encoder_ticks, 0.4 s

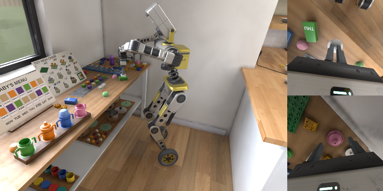R joints 84 110 -104 74 97 -72 28, 172 -690 50, -1 0 -100, -91 -42 1, 80. L joints 105 -9 -112 79 110 -70 -101, 393 -111 113, 0 0 -100, 5 100 0, 10. Torso joints 391. Base. Camera 518 1423 734, -18 -86 -48, -98 18 4
3008,3299,859,2893,3154,1231,2366,80,3244,1943,776,2944,3303,1250,894,10,391,0,0,2048

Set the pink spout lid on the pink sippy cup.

3006,3269,777,2866,3192,1309,2354,80,3244,1943,776,2944,3304,1250,893,0,391,0,0,2048
